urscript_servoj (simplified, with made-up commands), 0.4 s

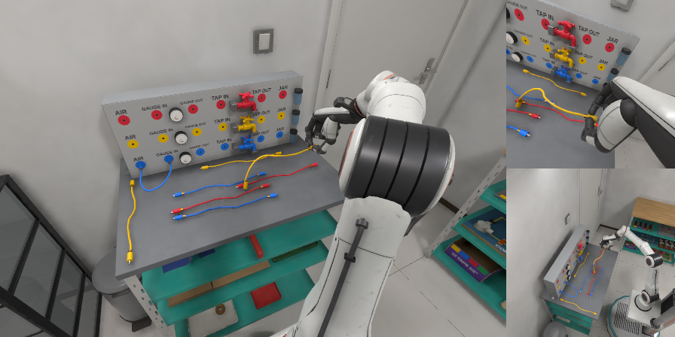R joints 49 18 84 19 75 -71, 568 -340 125, 3 30 -95, 99 -12 -1, 0, tips 26 51 155, 26 79 157, 9 64 89, -14 61 79, -31 60 72. Torso joints 357. Base. Head -23 38. Camera 20 121 586, 72 -31 -62, -40 -92 0
servoj([0.8579, 0.3204, 1.4733, 0.3374, 1.3139, -1.2456])
rq_move(255)
set_thumb([0.026, 0.051, 0.155])
set_index([0.026, 0.079, 0.157])
set_middle([0.009, 0.064, 0.089])
set_ring([-0.014, 0.061, 0.079])
set_little([-0.031, 0.060, 0.072])
set_torso([0.357])
set_base([0.000, 0.000, 0.0000])
set_head([-0.4094, 0.6718])

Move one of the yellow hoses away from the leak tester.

servoj([0.9632, 0.5531, 1.3438, 0.3999, 1.4033, -1.3854])
set_thumb([0.027, 0.065, 0.148])
set_index([0.028, 0.066, 0.150])
set_middle([0.009, 0.063, 0.089])
set_ring([-0.015, 0.062, 0.079])
set_little([-0.030, 0.059, 0.073])
set_base([0.000, 0.000, -0.0003])
